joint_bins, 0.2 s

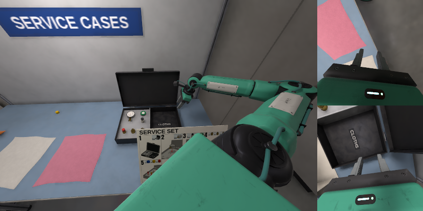R joints 103 99 -112 116 -91 64 -30, 445 -518 163, 27 17 -95, 72 -69 8, 44. L joints 112 61 -120 108 -83 77 -119, 545 357 210, 1 0 -100, -30 95 0, 40. Torso joints 719. Base. Head -40 43. Camera 117 -54 665, 56 -47 -68, -64 -76 0

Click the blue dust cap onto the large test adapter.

126 138 131 125 129 123 140 105 128 128 128 128 128 128 128 92 128 128 128 128 128 128
